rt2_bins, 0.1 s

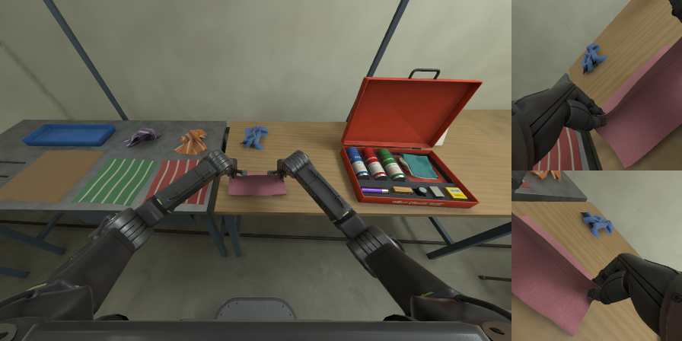R 594 -104 71, 1 0 -100, 100 8 1, 0, tips 11 32 105, 18 39 104, 4 41 107, -10 38 102, -23 75 92. L 597 95 72, 1 0 -100, -100 10 -1, 0, tips 13 -33 105, 19 -40 105, 3 -40 107, -10 -38 102, -23 -39 92. Base. Head 0 49. Camera 133 0 636, 66 0 -75, 0 -100 0

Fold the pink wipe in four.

0 132 128 123 127 135 128 255 128 128 128 128 128 128 128 128 128 128 128 128 128 128 128 132 128 123 129 134 128 255 128 128 128 128 128 128 128 128 128 128 128 128 128 128 128 128 128 128 128 128
